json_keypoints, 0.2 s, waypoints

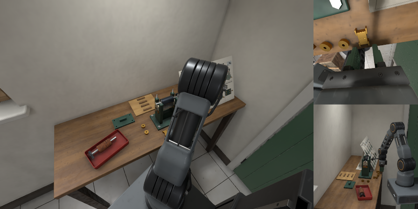R 169 -359 794, 0 1 -100, -32 -95 -1, 34. Base. Head -45 46. Camera -3 109 1443, 49 -49 -72, -71 -70 0
{"arm": {"points": [169.8, -359.4, 913.5, 178.0, -332.7, 793.7, 160.8, -384.4, 793.4]}, "base": [0.0, 0.0, 0.000], "head": [-0.790, 0.801]}

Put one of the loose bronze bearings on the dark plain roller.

{"arm": {"points": [169.7, -359.3, 904.4, 178.0, -332.7, 784.6, 160.7, -384.4, 784.3]}}
